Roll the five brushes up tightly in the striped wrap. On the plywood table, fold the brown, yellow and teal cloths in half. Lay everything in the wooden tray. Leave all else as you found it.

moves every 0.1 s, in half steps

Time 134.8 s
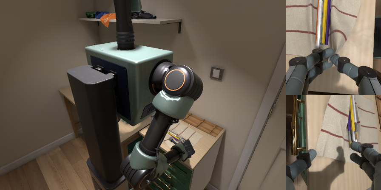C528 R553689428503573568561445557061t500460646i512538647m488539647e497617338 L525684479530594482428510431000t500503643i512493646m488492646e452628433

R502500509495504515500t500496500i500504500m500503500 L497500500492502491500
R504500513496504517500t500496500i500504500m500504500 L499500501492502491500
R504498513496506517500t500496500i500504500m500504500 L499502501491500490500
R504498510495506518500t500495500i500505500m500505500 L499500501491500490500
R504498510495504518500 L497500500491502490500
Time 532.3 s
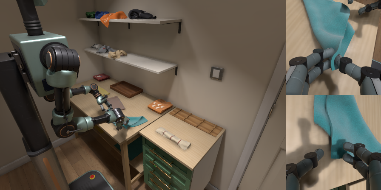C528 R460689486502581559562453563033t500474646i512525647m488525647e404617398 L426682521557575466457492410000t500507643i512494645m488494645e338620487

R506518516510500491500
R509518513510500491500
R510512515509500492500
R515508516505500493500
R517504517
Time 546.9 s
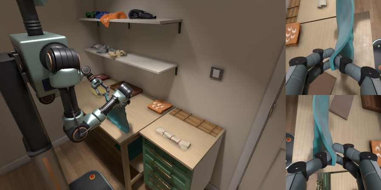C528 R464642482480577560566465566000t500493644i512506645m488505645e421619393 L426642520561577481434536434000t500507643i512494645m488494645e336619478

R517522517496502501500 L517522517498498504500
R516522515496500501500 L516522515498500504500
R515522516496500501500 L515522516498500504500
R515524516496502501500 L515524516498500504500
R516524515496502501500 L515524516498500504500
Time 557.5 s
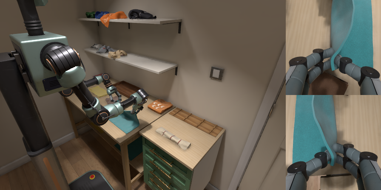C528 R481670500473586544570486570000t500493644i512506645m488506646e440616418 L444670537544586474430514430000t500507643i512494645m488494645e360617498

R499506496 L499506499
R500514494500500497500 L499512499
R499520493 L497520497503500500500
R498526489502500496500 L496526496504500499500
R496526487503500495500 L495528494506500498500
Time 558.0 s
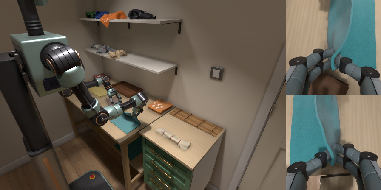C528 R482675498475586544569484570000t500493644i512506645m488506646e439616417 L443675537545586475430516430000t500507643i512494645m488494645e359617497

R491528484505500493500 L491528492507500496500
R487526482503502492500 L488526489509498495500
R484522482505502490500 L484522485509498495500
R483520481506500489500 L478520482510500494500
R481520479506500489500 L478520482510500494500
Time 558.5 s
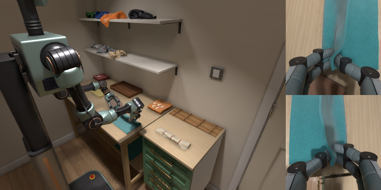C528 R479682494482586548568476569000t500493644i512506645m488506646e433619411 L440682534548586482432524431000t500507643i512494645m488494645e354619491

R480518480508502491500 L480518480510500494500
R480520480506502492500 L479518479510498494500
R479520479505500490500 L479520479510498494500
R479520479505500490500 L479520479510498496500
R479518479505502490500 L479518479510498496500
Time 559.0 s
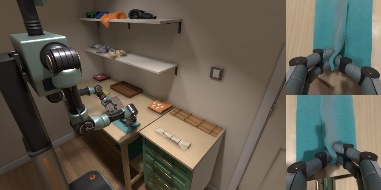C528 R474687489490584553566466567000t500493644i512506645m488506646e424620404 L435687529553584490434534433000t500507643i512494645m488494645e347620482

R479516479505502490500 L479518479509498495500
R479516479505502490500 L480516480509500495500
R481516479503502492500 L480516480509500498500
R485512484502502493500 L483512483507498499500
R487508488 L488508487504498499500
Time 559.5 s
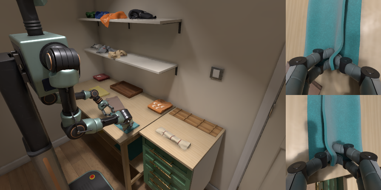C528 R469692483498583556565459564000t500493644i512506645m488506646e416619398 L429692524555583498436541435000t500506643i512494645m488494645e342619474

R491504492502500496500 L492504491503500497500
hold
hold
hold
hold
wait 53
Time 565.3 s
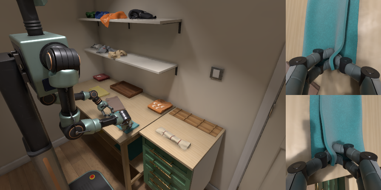C528 R468693483499583556564458564000t500493644i512506645m488506646e415619397 L429693523556583498436542436000t500506643i512494645m488494645e341619473

R497500497 L496500498501500501500
R496502496499500501500 L495502497
R496506496497500500500 L495506494500498503500
R496506496497500500500 L495508494
R495506494497502500500 L495506497500500503500
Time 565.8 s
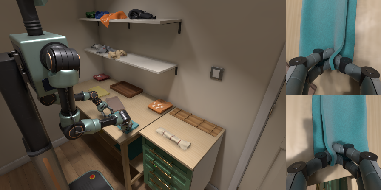C528 R467694482498584555564459565000t500493644i512506645m488506646e414619397 L428694522555584499436541435000t500506643i512494645m488494645e341619472

L495502497
R497500497
hold
hold
hold
R497500497499500501500 L499498499499500501500
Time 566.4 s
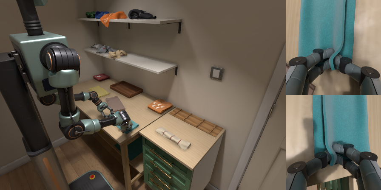C528 R467695482499584554565459565000t500493644i512506645m488506646e414619397 L427695522554584499435541436000t500506643i512494645m488494645e341619472

R497500497497500503500 L499500499497500503500t500481489
R497498497496500504500t500515492i500489495m500488494 L496500498496500504500t500486493i500510495m500511495
R497498497493500507500t500503498i500500499m500499498 L495498497493500507500t500499499i500500499m500500499
R496498496491500508500t500494502i500507502m500507501 L495498497492500509500t500507502i500493501m500493501
R496498496491500508500t500492502i500508502m500508501 L496498498492500509500t500509503i500492502m500492502
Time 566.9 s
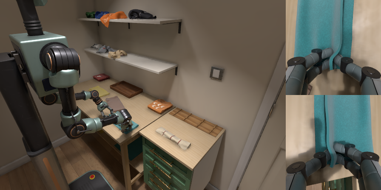C528 R466695481494587549567467567002t500490644i512509645m488509646e415619399 L427695522549587494433533433002t500510644i512491645m488490646e342619474

R496498496492500509500t500489502i500510502m500510501 L497498497491500508500t500512503i500490502m500490501
R496498496492500509500t500494501i500506501m500506501 L496498496491500508500t500507501i500493501m500493501
R496498496490500509500t500495500i500506500m500506500 L496498496491500511500t500505500i500495500m500495500
R497496497490500509500t500497500 L497496497491500511500t500503500i500497500m500497500
R496496498492500509500t500495500i500504500m500504500 L497496497491500508500t500504500i500496500m500496500
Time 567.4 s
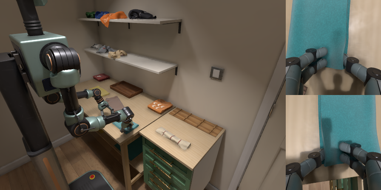C528 R466694480486590541569479569021t500481646i512519646m488519647e419620402 L426695521541590486431521431021t500520646i512482646m488482647e346619477

R496498496493500507500i500503500m500503500 L496498496493500507500t500504500i500496500m500496500
R496498496493500507500t500495500i500505500m500505500 L496498496493500507500t500504500i500495500m500495500
R495498497493500507500m500503500 L496498496493500507500t500503500
R496498496493500507500t500496500i500505500m500505500 L496498496493500507500t500504500i500496500m500496500
R496496496495500507500 L496496496494500505500t500504500i500497500m500497500
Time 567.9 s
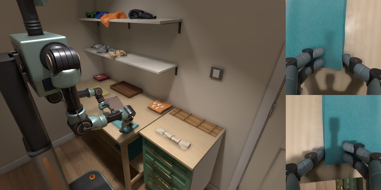C528 R464694479480592535570488570033t500474646i512524647m488524647e421620404 L425694520535591480430512430033t500525646i512476647m488476647e348619479

R496492496t500495500i500505500m500505500 L496492496t500505500i500495500m500495500
R496486496499498501500t500497500i500503500m500503500 L496486496
R493476495t500496500i500504500m500504500 L495476494t500504500i500496500m500496500
R495468497500500500500t500497500i500503500 L493468495i500497500m500497500
R496464496501500499500 L496464498501500499500
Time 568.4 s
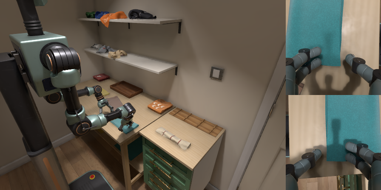C528 R464689478479592534570489571043t500469646i512530647m488530647e420620404 L424689519535591479430511430044t500531646i512470647m488470647e347619478

R497462497503500497500 L497464497503500497500
R499462499506500495500m500501500 L499462496504500496500
R497466497506500495500 L500464497506500495500
R497474497504500496500 L499472499506500495500
R499482499503500497500 L497484497
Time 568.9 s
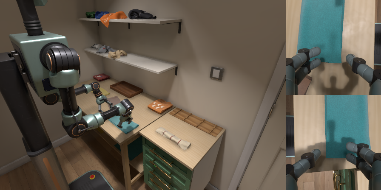C528 R463680478483591538570483570045t500469646i512530647m488530647e416619401 L424680519539591484430517430045t500531646i512470647m488470647e345619473

L499492499501500499500
R500498500501500499500
hold
R499498499
hold
R499508499e499510501 L497508500e500510503
